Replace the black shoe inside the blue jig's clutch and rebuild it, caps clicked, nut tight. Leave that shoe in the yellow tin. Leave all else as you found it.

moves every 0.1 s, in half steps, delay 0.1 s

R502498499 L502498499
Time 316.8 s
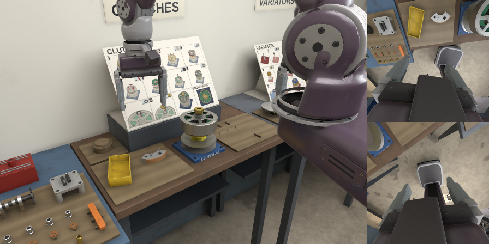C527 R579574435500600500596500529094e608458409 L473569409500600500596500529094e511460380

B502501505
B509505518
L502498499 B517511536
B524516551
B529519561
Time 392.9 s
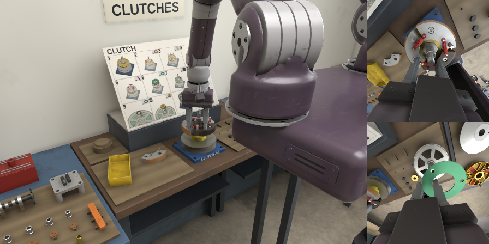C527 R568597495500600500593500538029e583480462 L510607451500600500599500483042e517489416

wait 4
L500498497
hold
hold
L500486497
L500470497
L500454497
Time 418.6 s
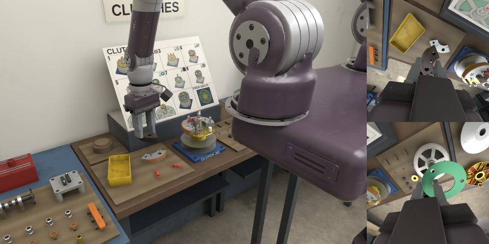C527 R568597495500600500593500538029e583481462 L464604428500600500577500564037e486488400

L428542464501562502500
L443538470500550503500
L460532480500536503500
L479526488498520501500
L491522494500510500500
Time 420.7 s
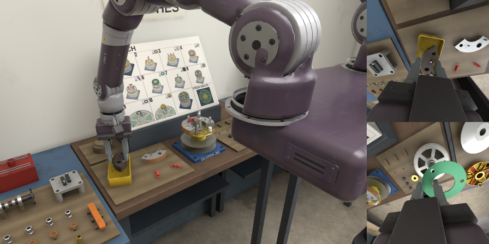C527 R568597495500600500593500538029e583481462 L449618421500600500598500521037e476502396

L502526499
L500530500501500502500
L502526499
L502520499
L500510497
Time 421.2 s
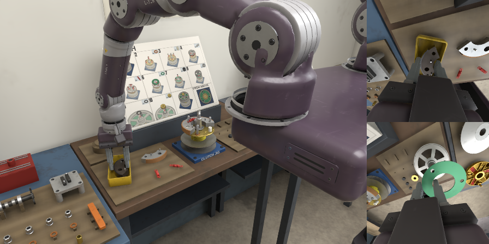C527 R567597495500600500593500538029e583481462 L449625421499600500598501521037e475508397

hold
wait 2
L502500499500500500510
L502498499
hold
L502496499
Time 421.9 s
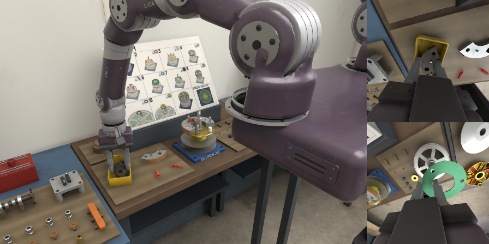C527 R568597495500600500593500538029e583481462 L449626421499600500598500521037e475509397

L502484499500500500503
L502468499500500500496
L506456501500504500500
L511454504500512500510
L521466514500530500500
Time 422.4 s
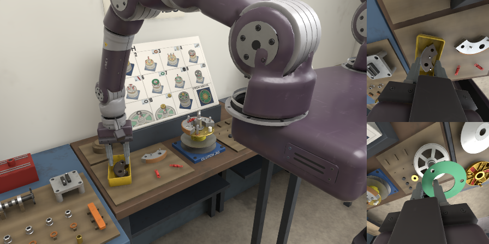C527 R568597495500600500593500538029e583481462 L449620421499600500598501519038e476504397

L534482525500548500500
L548496537500568500500
L558500544500582500500
L563502548500590500500
L562502546500590500500
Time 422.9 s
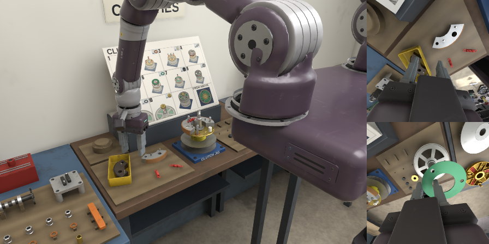C527 R568597495500600500593500538029e583481462 L462617431499600501589501455047e485499404

L556502541500580500500
L545500534500564500500
L530500523502542499500
L517500512502526499500
L508498504500512500500
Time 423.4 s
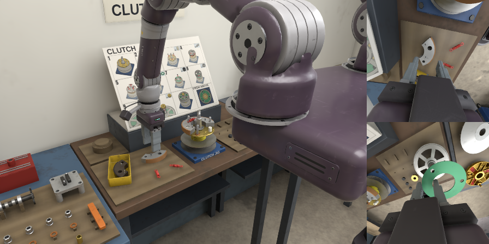C527 R568597495500600500593500538029e583481462 L473618439499600501555501416047e492500409

L503498500500504500500
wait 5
L500498497
hold
hold
L502508499
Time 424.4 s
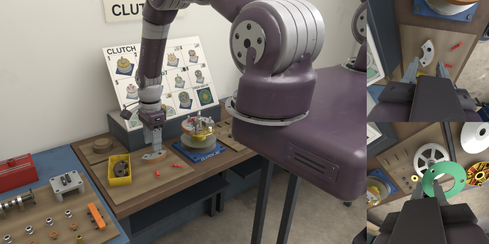C527 R568597495500600500593500538029e583481462 L473618439500600501553501415047e492500409

L504522499
L507536500
L506542501
L503536500
L502524499
